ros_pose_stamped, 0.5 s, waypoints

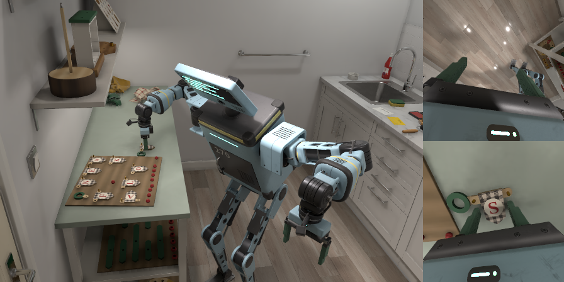R 201 -550 22, -1 -1 -100, -57 -82 1, 60. L 428 579 214, 0 0 -100, 0 -100 0, 110. Base. Camera 1192 918 977, -64 -61 -47, -71 71 4
right_pose: {position: {x: 0.2015, y: -0.5504, z: 0.0224}, orientation: {x: 0.955, y: -0.298, z: -0.006, w: 0.005}}
right_gripper: {position: 0.0597}
left_pose: {position: {x: 0.4282, y: 0.5787, z: 0.2136}, orientation: {x: -1.000, y: -0.001, z: 0.000, w: 0.000}}
left_gripper: {position: 0.1100}
base: {forward: 0.0000, left: 0.0000, turn_left: 0.000}

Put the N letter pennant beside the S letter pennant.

right_pose: {position: {x: 0.2689, y: -0.5345, z: 0.0663}, orientation: {x: 0.951, y: -0.310, z: -0.004, w: 0.005}}
right_gripper: {position: 0.0627}
left_pose: {position: {x: 0.4280, y: 0.5787, z: 0.2141}, orientation: {x: -1.000, y: -0.001, z: 0.000, w: 0.000}}
